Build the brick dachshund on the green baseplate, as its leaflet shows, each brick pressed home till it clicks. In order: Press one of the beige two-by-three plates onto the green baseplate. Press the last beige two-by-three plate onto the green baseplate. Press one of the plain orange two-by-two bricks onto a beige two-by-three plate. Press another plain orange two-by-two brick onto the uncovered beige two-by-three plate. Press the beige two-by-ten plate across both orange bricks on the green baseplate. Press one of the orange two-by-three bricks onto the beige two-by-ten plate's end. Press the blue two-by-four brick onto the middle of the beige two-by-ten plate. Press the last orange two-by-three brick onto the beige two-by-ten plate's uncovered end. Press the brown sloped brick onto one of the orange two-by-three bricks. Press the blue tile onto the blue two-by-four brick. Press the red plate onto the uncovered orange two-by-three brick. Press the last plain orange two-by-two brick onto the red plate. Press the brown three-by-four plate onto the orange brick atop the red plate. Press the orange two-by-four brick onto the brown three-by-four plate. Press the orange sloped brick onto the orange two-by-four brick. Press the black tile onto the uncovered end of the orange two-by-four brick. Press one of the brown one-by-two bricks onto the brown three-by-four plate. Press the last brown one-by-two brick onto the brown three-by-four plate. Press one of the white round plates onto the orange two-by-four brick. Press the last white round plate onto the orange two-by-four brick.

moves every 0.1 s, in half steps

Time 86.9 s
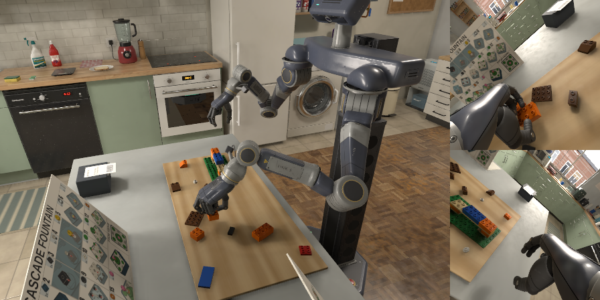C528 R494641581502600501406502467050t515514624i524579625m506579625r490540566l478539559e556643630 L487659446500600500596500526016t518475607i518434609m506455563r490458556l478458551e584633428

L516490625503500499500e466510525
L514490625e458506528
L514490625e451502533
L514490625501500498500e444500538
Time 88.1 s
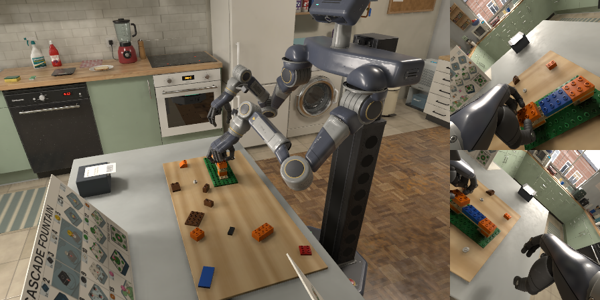C528 R494641581502600501406502467050t515514624i524579625m506579625r490540566l478539559e556643630 L494656513501600502596499527016t518475607i518434609m506455563r490458556l478458551e554632454

L503510506
hold
hold
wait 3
L504500497
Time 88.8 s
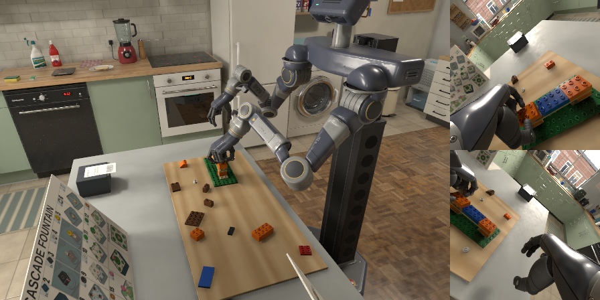C528 R494641581502600501406502467050t515514624i524579625m506579625r490540566l478539559e556643630 L494657514501600502596498527016t518475607i518434609m506455563r490458556l478458551e555633455

hold
L502498496
hold
hold
L502502501501502503500
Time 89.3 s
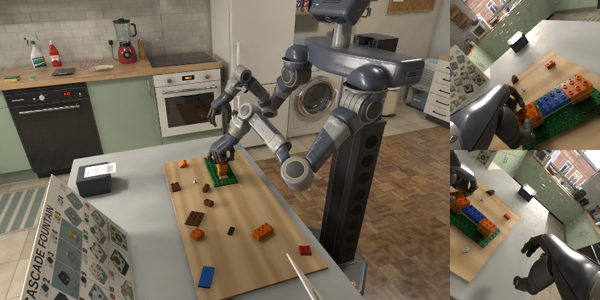C528 R494641581502600501406502467050t515514624i524579625m506579625r490540566l478539559e556643630 L494657513501600502596499526016t518475607i518434609m506455563r490458556l478458551e555633455

L502504505503506504500
L502504505
L501502503
L500504500
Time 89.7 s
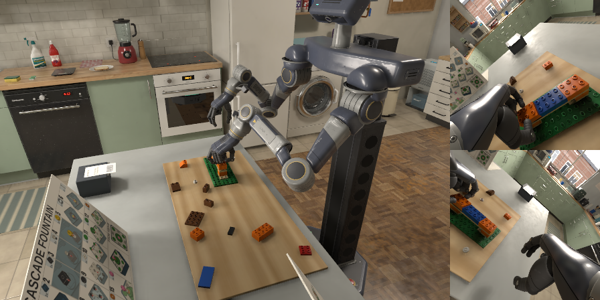C528 R494641581502600501406502467050t515514624i524579625m506579625r490540566l478539559e556643630 L493658515500600503597500524016t518475607i518434609m506455563r490458556l478458551e556634454

L499506497
hold
hold
hold
L503510499t500485493i503517491r499499500
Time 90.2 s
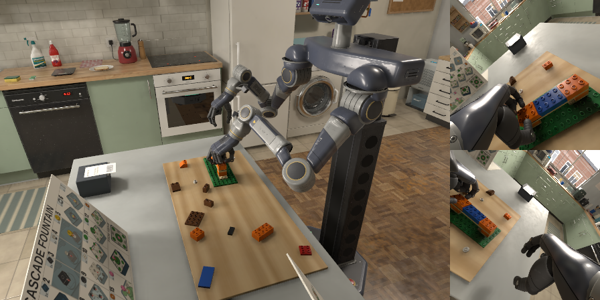C528 R494641581502600501406502467050t515514624i524579625m506579625r490540566l478539559e556643630 L493658515499600503597500524016t518475607i518434609m506455563r490458556l478458551e556634454

L503520499t500484493
L503524499500500500500
L503524499
L501524498
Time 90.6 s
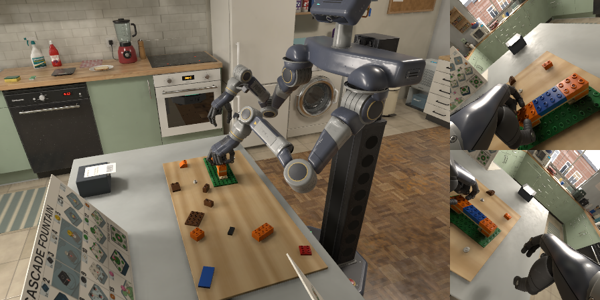C528 R494641581501600501406502467050t515514624i524579625m506579625r490540566l478539559e556643630 L493659515498600504597501524016t518475607i518433608m506455563r490457556l478458551e557635454

hold
hold
Rt500497500i500502500m500503500 L501512498t500492498i501509497
R498500495 L501504498t500500501i500501500
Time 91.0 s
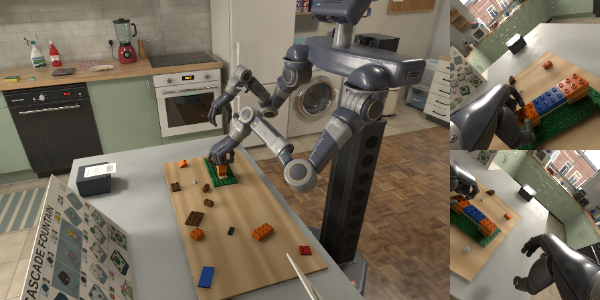C528 R494641581501600501406502467050t515514624i524579625m506579625r490540566l478539559e556643630 L493660515498600504597501524016t518475606i518433607m506455563r490457556l478458551e557635454

R491498479i500502500 L503500499t500502500i500499500
R482498461 L504496497t500503500i500497500
R472504441 L503480490t500505501i500495500
R464510422 L500466478500502500500t498507500i499491500m500501503r500501502l500501501
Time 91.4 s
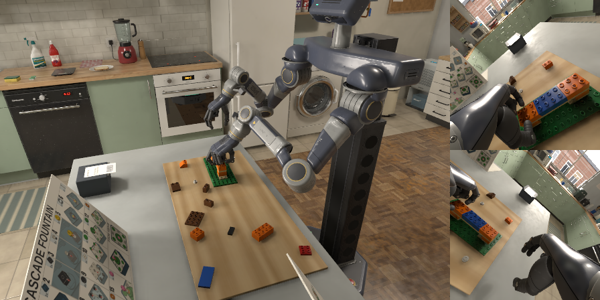C528 R490641575502600501406502467055t515512624i524581625m506582625r490540566l478539559e548641628 L493659514499600503597500524019t517478607i518432608m506455563r490457556l478458551e556635454

R456514407499500502500 L497468449500506500500t498507501i498490501m500501506r500500504l501503503e510486463
R451518400 L495478419500508500500r500501504l500501504e530492443
R449518394 L494486395500510500500m500500506l501501503e548500437
R449518394 L493490384500512500500m500500506r501503504l500499504e556502439
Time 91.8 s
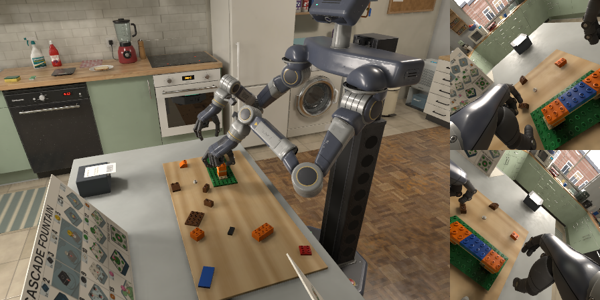C528 R478645552502600501406502467055t515512624i524581625m506582625r490540566l478539559e532637618 L491653498500600503598500518032t515485608i516421609m506456569r490458560l478460555e562633444

R450518397 L492494381498512499500r500502504l501501504e559500443
R450518397 L493494384498510499500r500501504l501501504e555498450
R447518398 L491492383500510500500r500500502e550494456
R447518398498500504500 L491494383500512500500r500500502e545492460
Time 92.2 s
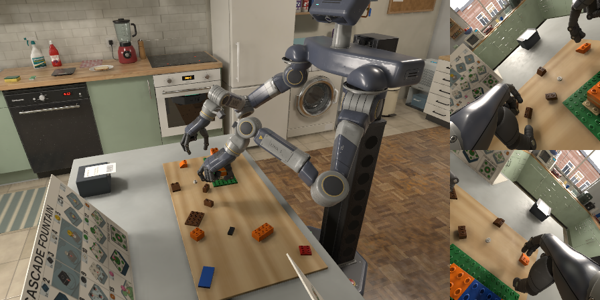C528 R467650529502600501406502467055t515512624i524581625m506582625r490540566l478539559e519631603 L489652472501600503599499510032t516486608i516421609m506456574r490460565l479461559e575633432

R447518398 L491494383497512501500e540488467
R447518398 L491492383497512501500e531484471
R449516403 L491492383498512499500e525480474
R453516412 L491494383498510499500e516478477
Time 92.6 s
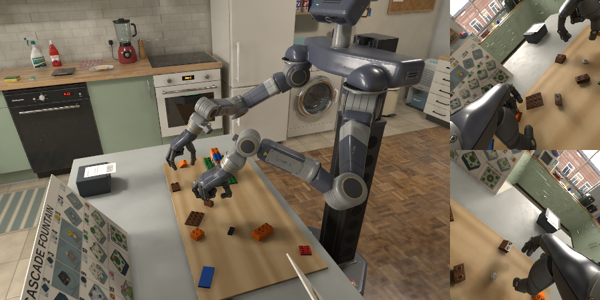C528 R455654506501600501406501467055t515512624i524582625m506582625r490540566l478539559e511624584 L487650446501600502600499501032t516486608i516421609m506456574r490460566l479461559e582629426

R461516428 L492494385499510502500e509476478
R471520447 L492494385499512502500e501472480
R483522473 L492492385497512501500e490466484
R494522495 L491492387497512501500e482462486
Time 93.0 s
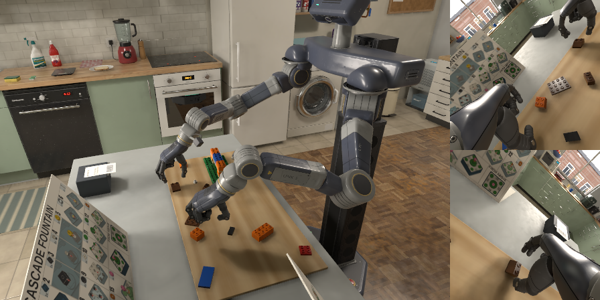C528 R449658494501600501406501467055t515512624i524582625m506582625r490540566l478539559e510620572 L485649419501600501600499492032t516486608i516421609m506456574r490460566l479461559e583623421

R500514504 L492492394497510501500
L493494401497510501500
L494496416498508499500
L497498433498506499500
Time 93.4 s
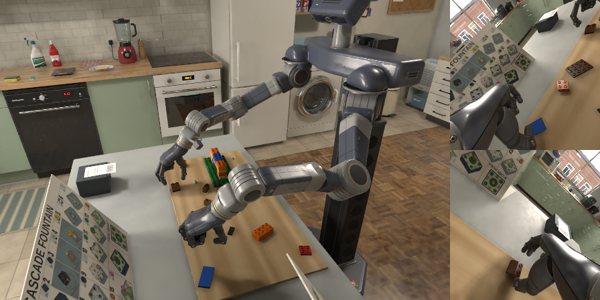C528 R448660494500600500406500467055t515512624i524582625m506582625r490540566l478539559e510621572 L483649397501600501599499485032t515486608i516421609m506456574r490460566l479461559e577614420

L499502454497504501500
L500506473497504501500
L500504491
L501500498
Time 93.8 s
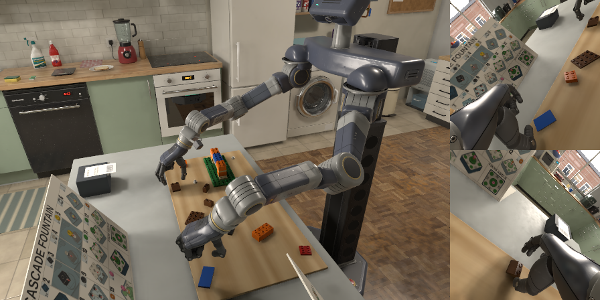C528 R448660494500600500406500467055t515512624i524582625m506582625r490540566l478539559e510621572 L482650390501600500598499482032t515486608i516421609m506456574r490460566l479461559e573610420

hold
L503498504
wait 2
L502498505
L503498508
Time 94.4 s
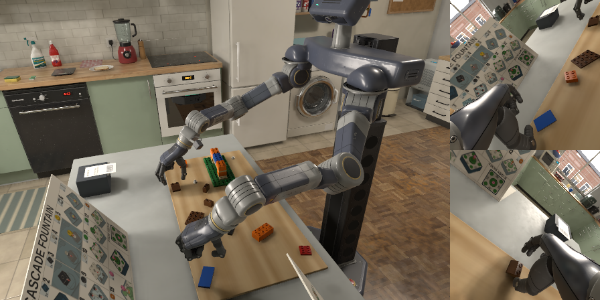C528 R448660494500600500406500467055t515512624i524582625m506582625r490540566l478539559e510621572 L482650390501600500598499482032t515486608i516421609m506456574r490460566l479461559e573610420

R500498504
hold
hold
hold
R505508503497496501500t500506500i500495500m500495500
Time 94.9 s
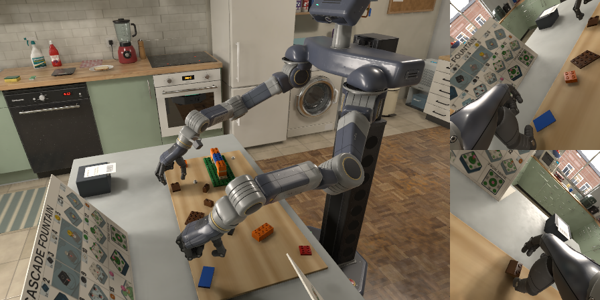C528 R448660494500600500406500467055t515512624i524582625m506582625r490540566l478539559e510621572 L482650390501600500598499482032t515486608i516421609m506456574r490460566l479461559e573611420

R506518505497494501500
R503526506i500495500m500495500 L503496504
R503528504500498500500t500504500i500495500m500495500
R504524502t500504500i500495500m500495500
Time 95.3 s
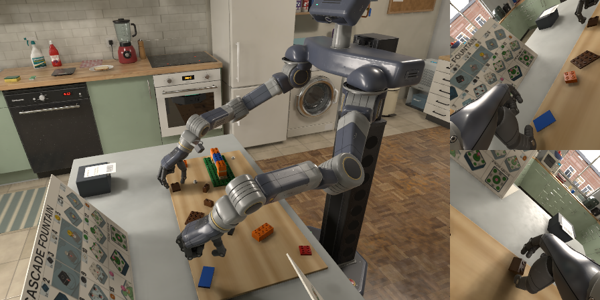C528 R449665494500600499407500464043t515518624i524575625m506576625r490540566l478539559e512624574 L482650391501600500598499482032t515486608i516421609m506456574r490460566l479461559e573611420

R504518502t500504500i500495500m500495500
R501510503t500504500i500495500m500495500
R501502503t500504500i500495500m500495500
Rt500504500i500495500m500495500
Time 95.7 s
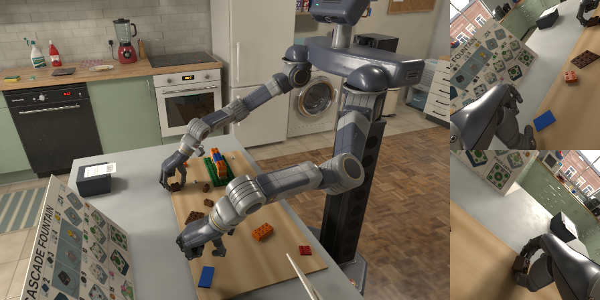C528 R449668494500600499407500464032t515522625i524569625m506569625r490540566l478539559e512625573 L482650390501600500598499482032t515486608i516421609m506456574r490460566l479461559e573611420

Rt500505500i500495500m500495500
Rt500501500i500499500m500499500
Rt501512497i499495498m500495498r500500499l500500499
R501494503t502524493i498490497m499490496r500500497l501500497
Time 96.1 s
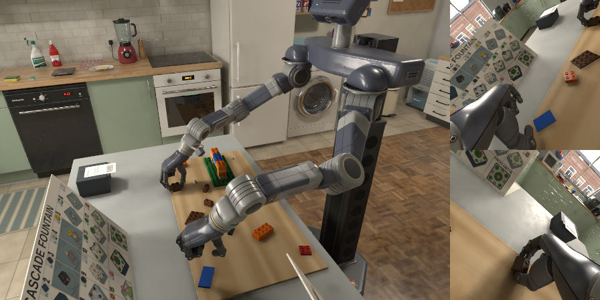C528 R449668494500600499407500464028t515524625i524567625m506567625r490540566l478539559e512625573 L482650390501600500598499482032t515486608i516421609m506456574r490460566l479461559e573611420

R501488503t503532488i498485495m499486494
R503482504t503530489r500500497
R503480504t503530489i498483495m500485494r500500497l501500498
Rl501500498
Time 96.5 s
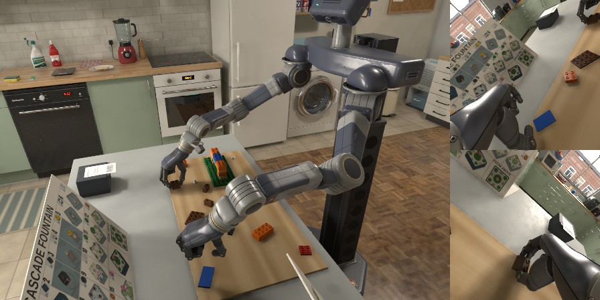C528 R449665494500600499407500464026t515526624i524567625m506567625r490540562l479539556e512624574 L482650390501600500598499482032t515486608i516421609m506456574r490460566l479461559e573611420

Rr500500497l500500498
Rl500500498
R502498501r500501497l500500498
R503496504
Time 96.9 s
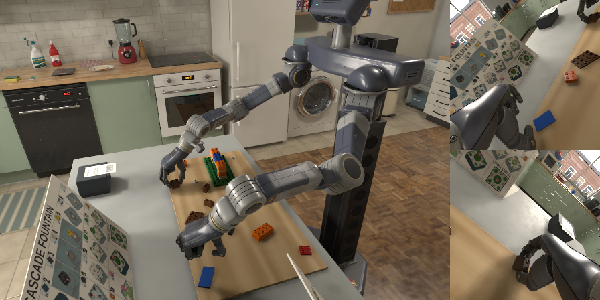C528 R449664494500600500407500464026t515526624i524566625m507567625r490540558l479539553e512624574 L482650390501600500598499482032t515486608i516421609m506456574r490460566l479461559e573611420

R512484515r500501498l500501498
R522472532500502500500e497500532
R538468553500504500500
R552470572500506500500r499501499l500501499
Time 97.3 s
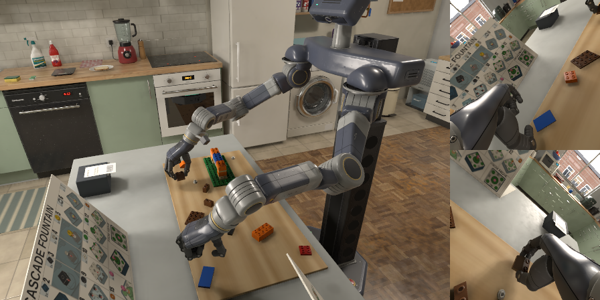C528 R455659503500600499406499466026t515526624i524566625m507567625r490541557l478540551e512625581 L482650390501600500598499482032t515486608i516421609m506456574r490460566l479461559e573611420

R564472590500506500500
R573474599501508498500e531534579
R575474602501508498500r500502499l500501500e536530578
R573476601501508498500e544530572
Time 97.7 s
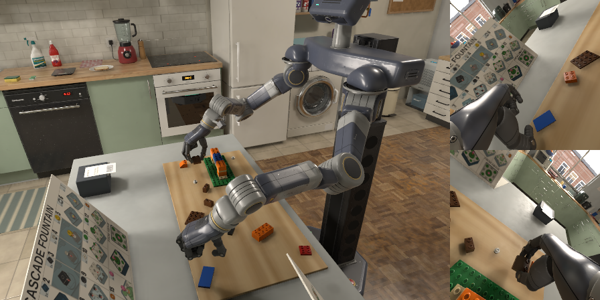C528 R470653523499600499404499471026t515526624i524566625m507567625r490543556l478542551e519633598 L482650391501600500598499482032t515486608i516421609m506456574r490460566l479461559e573611420

R571476598503508499500e545528564
R566478591503506499500e546524555
R555484576501506498500e542520545
R545492562
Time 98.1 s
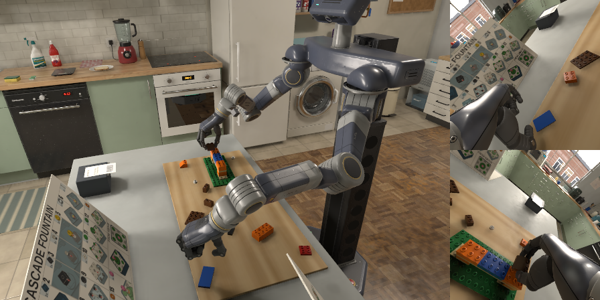C528 R483649541499600499403499476026t515526624i524566625m507567625r490543556l478542551e529639611 L482650391501600500598499482032t515486608i516421609m506456574r490460566l479461559e573610420

R529502540501502498500
R514510521503502499500
R507510508
hold
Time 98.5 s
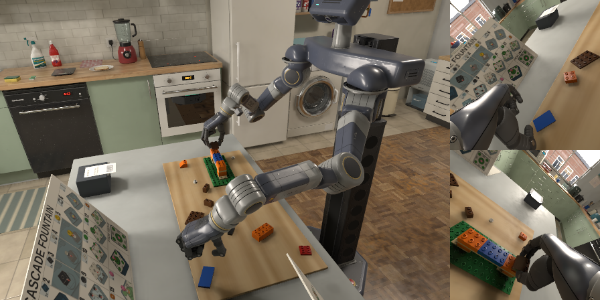C528 R486651545499600500403499477026t515526624i524566625m507567625r490543556l478542551e535641614 L482650391501600500598499482032t515486608i516421609m506456574r490460566l479461559e573610420

hold
hold
R502502501498500499500
R502508501496502498500
R499510502
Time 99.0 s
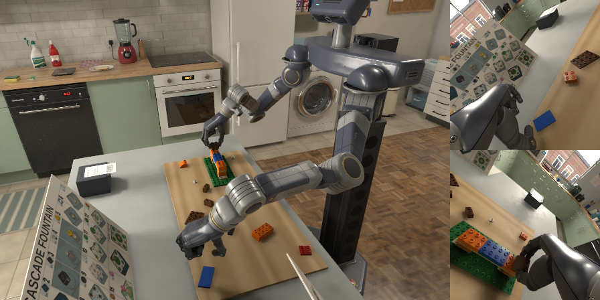C528 R486651545500600500403500477026t515526624i524566625m507567625r490543556l478542551e535642614 L482650391501600500598499482032t515486608i516421609m506456574r490460566l479461559e573610420

R499510502
R501506503499500502500
hold
hold
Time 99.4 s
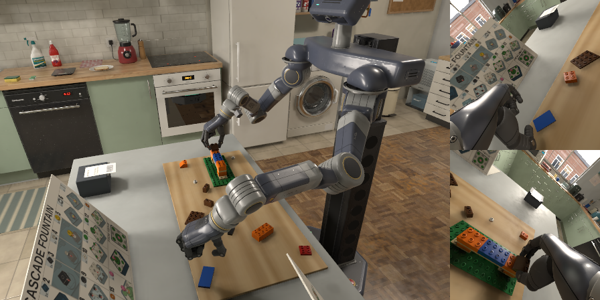C528 R486653545500600499402499478026t515526624i524566625m507567625r490543556l478542551e537643614 L482650391501600500598499482032t515486608i516421609m506456574r490460566l479461559e573610420

R502506501
R502512501
R501516503
R501516503
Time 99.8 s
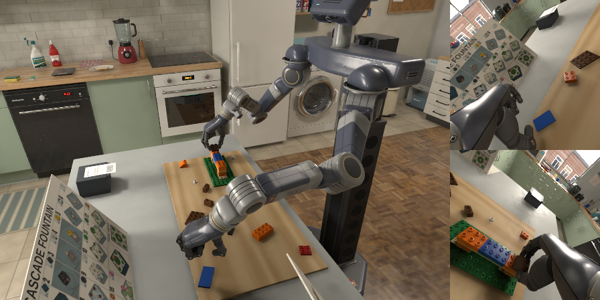C528 R486654545499600498402499478026t515526624i524566625m507567625r490543556l478542551e538644614 L482649391501600500598499482032t515486608i516421609m506456574r490460566l479461559e573610420

R501514503
hold
hold
R501508503t501516496i499492498m499492497 L499510502t500499499i500501499
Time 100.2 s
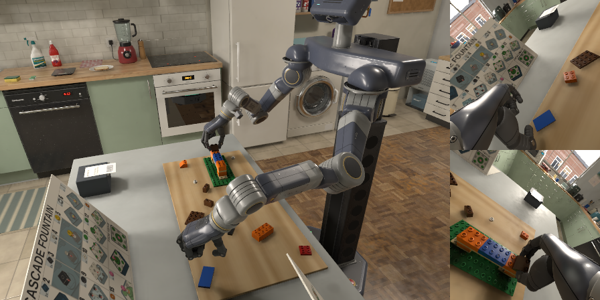C528 R486654545499600498402498478026t515526624i524566625m507566625r490543556l478542551e538644614 L482650391501600500598499482032t515486608i516421609m506456574r490460566l479461559e573610420

R501502503t500501500i500500501m500499500 L499526502
R501500503t500499500i500501500m500501500 L499546502
R501494503t500498500i500503500m500503500 L501558503501498503500
R502476501t500497500i500504500m500504500 L503558504
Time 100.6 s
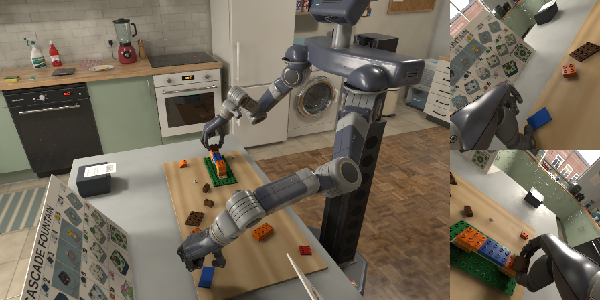C528 R485653545500600499402500478031t515523624i524569626m507569625r490543556l478542551e537644614 L482661391500600500599500483031t516485607i516422608m506456574r490460566l479461559e573614422

R498458504500506500500t500493500i500508500m500508500r500499502l500499501e465474498 L504548502
R484458514500528500500t500491500i500510500m500509500r500496504l501498505e455470488 L504534502
R468466526500550500500r500499505l500499503e454472476 L504522502
R457476534503564499500t500497500r500499503l501498506e456474468
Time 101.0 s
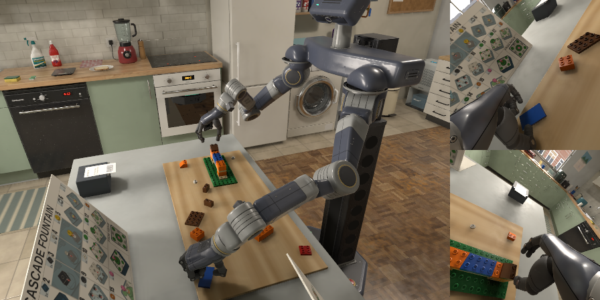C528 R480645549500600499400500504049t515514624i524579626m507578625r490541560l478540554e529638611 L482668390500600500599500483031t516485607i516422608m506456574r490460566l479461559e573618424

R453484539503572499500r500501505e458474464 L501500503
R456490536500568500500e455458483
R461492532500562500500l500500502e440408520
R460492533502562501500r500500502e434366536
